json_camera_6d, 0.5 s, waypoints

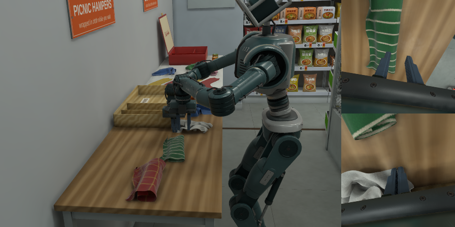R 22 82 1826, 5 95 32, -99 0 15, 2. L 58 60 1595, 4 94 34, 99 1 -15, 32. Base. Camera 706, -4 -94 -34
{"right": {"position": [0.022, 0.082, 1.826], "rotation": [-0.139, 0.322, -0.936, -0.989, 0.001, 0.148], "gripper": 0.002}, "left": {"position": [0.058, 0.060, 1.595], "rotation": [0.140, -0.339, 0.930, 0.989, 0.010, -0.146], "gripper": 0.032}, "base": [0.000, 0.000, 0.000]}

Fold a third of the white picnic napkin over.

{"right": {"position": [0.005, 0.069, 1.820], "rotation": [-0.139, 0.323, -0.936, -0.989, 0.002, 0.148], "gripper": 0.000}, "left": {"position": [0.075, 0.050, 1.636], "rotation": [0.141, -0.338, 0.931, 0.989, 0.010, -0.146], "gripper": 0.032}, "base": [0.000, 0.000, 0.000]}
